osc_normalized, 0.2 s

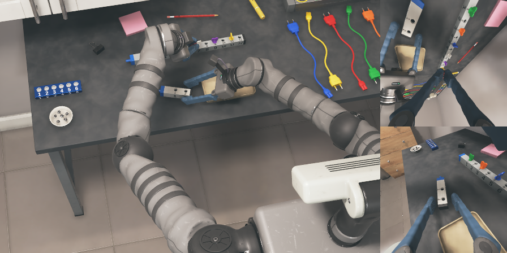R 688 148 23, 26 74 -62, 94 -34 -1, 44. L 770 121 153, 41 -46 -79, 91 17 37, 1. Camera -281 392 1720, 44 -12 -89, -22 -98 2

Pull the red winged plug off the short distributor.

[0.069, -0.034, 0.019, 0.000, 0.001, -0.071, 0.29, 0.000, 0.000, 0.000, 0.000, 0.000, 0.000, 1.00]
